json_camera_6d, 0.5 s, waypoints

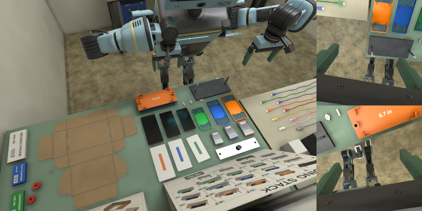R 41 -191 891, 0 53 85, -98 15 -9, 110. L 443 -201 812, 0 52 85, -98 15 -9, 110. Base. Camera 867, 0 -52 -85
{"right": {"position": [0.041, -0.191, 0.891], "rotation": [0.178, 0.837, -0.517, -0.984, 0.152, -0.093], "gripper": 0.110}, "left": {"position": [0.443, -0.201, 0.812], "rotation": [0.179, 0.837, -0.516, -0.984, 0.153, -0.093], "gripper": 0.110}, "base": [0.000, 0.000, 0.000]}

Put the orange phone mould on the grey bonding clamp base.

{"right": {"position": [0.041, -0.190, 0.891], "rotation": [0.178, 0.837, -0.517, -0.984, 0.152, -0.093], "gripper": 0.110}, "left": {"position": [0.442, -0.200, 0.812], "rotation": [0.180, 0.837, -0.516, -0.984, 0.154, -0.093], "gripper": 0.110}, "base": [0.037, 0.040, -0.028]}
